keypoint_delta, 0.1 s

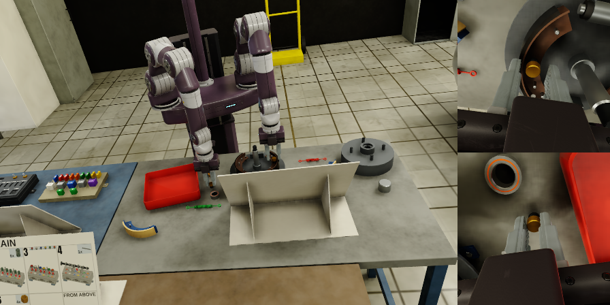R -204 884 1143, 0 100 0, -100 0 7, 17. L 60 812 1169, 0 100 1, -100 0 6, 32. Base. Camera 1773, -8 55 83, 99 15 0

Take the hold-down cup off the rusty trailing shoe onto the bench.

R499501501484500501518500499 L500504500501499500501499500 B500500500
